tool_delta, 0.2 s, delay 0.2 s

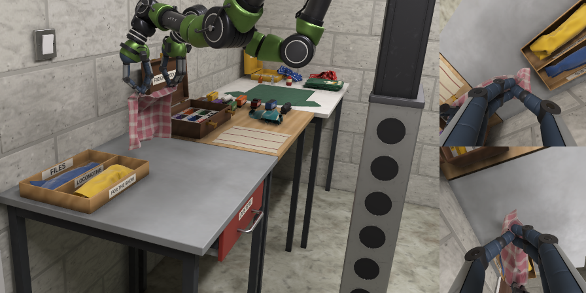R -151 316 1560, -8 100 -3, 86 5 -51, 0, tips 0 -6 146, 12 6 147, -12 6 147. L -233 315 1428, 14 99 6, -90 16 -41, 0, tips 0 5 145, 12 -4 146, -12 -4 147. Base. Camera 1381, 2 33 94, 100 -5 0

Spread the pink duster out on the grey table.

R499500491t500517491i500487494m500487494 L500498491t500486493i500511494m500512493 B500500500
